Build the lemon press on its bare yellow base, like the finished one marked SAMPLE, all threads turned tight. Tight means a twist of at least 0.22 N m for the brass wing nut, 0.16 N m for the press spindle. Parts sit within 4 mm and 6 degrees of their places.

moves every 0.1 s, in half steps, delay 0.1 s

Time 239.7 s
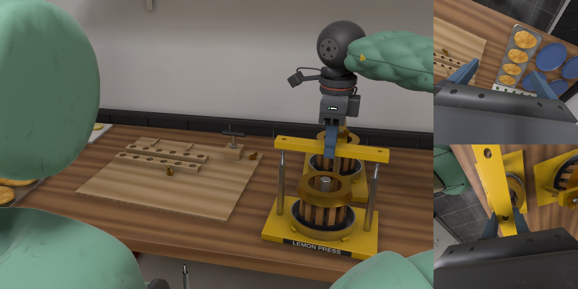C525 R552595443500600500534500594032e631549344 L374567486500600500401500514110e281550408

R500496498
hold
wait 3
R498496498
R496496500
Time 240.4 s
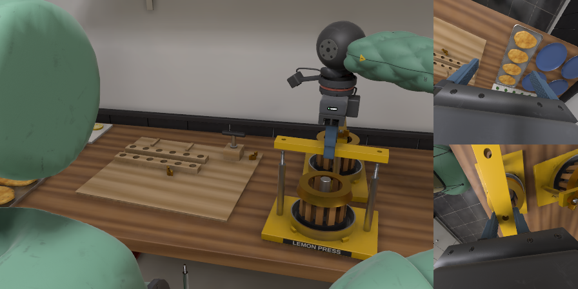C525 R552595443500600500534500594032e630549344 L374567486500600500401500514110e281550408

hold
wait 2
R500498496
R498502496
R498506498
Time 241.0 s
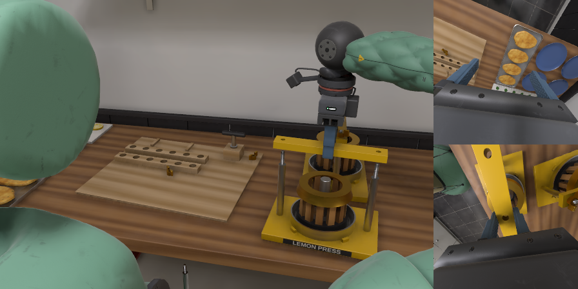C525 R552596443500600500534500594032e630549344 L374567486500600500401500514110e281550408

R500506498
R500506498
R498506498500502500500
R498506498
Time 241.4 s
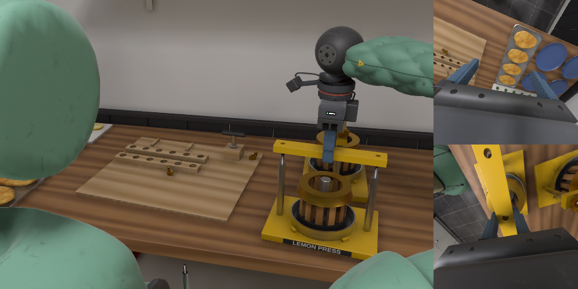C525 R552598443500600500534500594032e631550344 L374567486500600500401500514110e281550408

R498496498500500500500
hold
hold
hold
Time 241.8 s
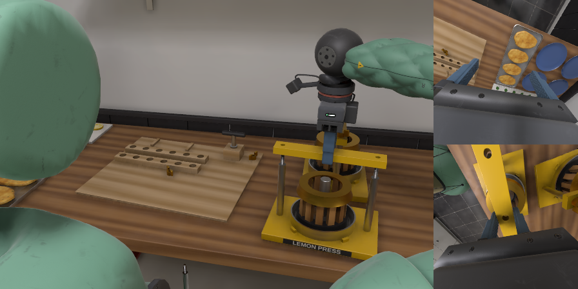C525 R552598443500600500534500594032e631550344 L374567486500600500401500514110e281550408

hold
R498494498
R498492498
R498484498
R498478498500500502500
R500480498
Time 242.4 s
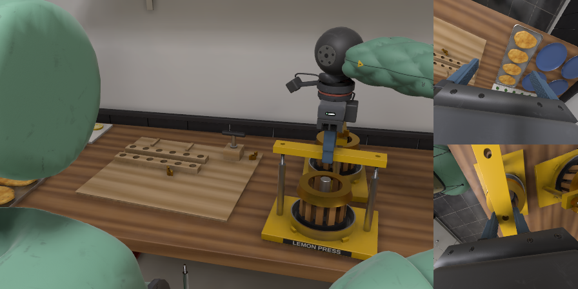C525 R552597443500600500534500594032e631549344 L374567486500600500401500514110e281550408

R500486498
hold
hold
R500494498
